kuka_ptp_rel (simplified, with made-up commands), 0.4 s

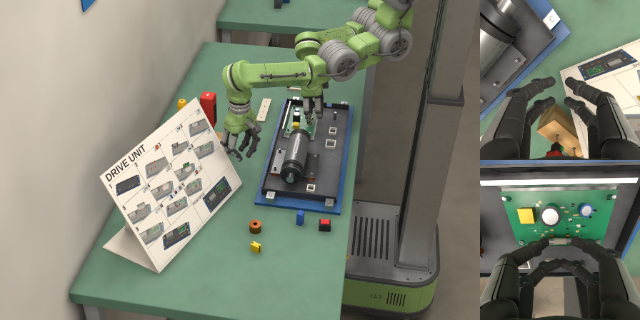R joints -55 -9 53 58 137 135 -84, 287 153 63, -14 0 -99, 1 -100 0, 32, tips 19 -23 146, 18 24 146, -18 6 141, -18 -6 141. L joints 35 0 69 32 136 125 -32, 471 475 121, 0 0 -100, 68 73 0, 14, tips 19 15 147, 18 -15 147, -18 -15 146, -18 15 147. Torso joints 810. Base. Camera 145 1951 1246, 17 -78 -61, -98 -20 -2

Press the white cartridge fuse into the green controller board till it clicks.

R: PTP_REL {A1 0.04, A2 0.09, A3 -1.43, A4 0.34, A5 1.17, A6 -1.72, A7 1.03}
R: GRIP(16.6)
L: PTP_REL {A1 -0.03, A2 0.17, A3 -0.14, A4 -0.08, A5 0.02, A6 -0.05, A7 0.06}
